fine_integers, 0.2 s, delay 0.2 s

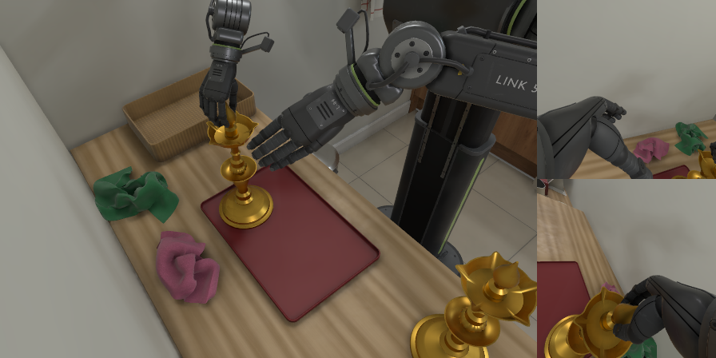R 529 -176 1162, -2 -1 -100, 87 49 -2, 26, tips 11 19 104, 17 58 105, 3 58 105, -10 52 103, -23 54 92. L 573 81 1320, 6 -64 -77, -100 -9 0, 81, tips 13 10 103, 18 -89 104, 3 -90 105, -11 -90 102, -24 -88 86. Base. Camera 815 431 1696, -34 -57 -75, -80 59 -8
52903,-17561,116192,-15771,-27035,245,2621,1065,1925,10422,1732,5842,10546,299,5770,10539,-1046,5157,10252,-2284,5352,9172,57315,8069,131963,19077,-17428,6936,8060,1268,1036,10330,1772,-8902,10426,333,-8952,10525,-1053,-9011,10210,-2364,-8788,8574,0,0,0

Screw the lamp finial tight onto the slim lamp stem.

53194,-17442,116285,-26537,-16708,-4,1122,1432,3072,10207,1712,5031,10361,339,5389,10433,-1046,5195,10253,-2286,5345,9173,57247,8052,131997,19084,-17434,6944,8060,1263,1029,10332,1776,-8898,10427,332,-8947,10526,-1057,-9014,10208,-2366,-8785,8576,-10,4,2
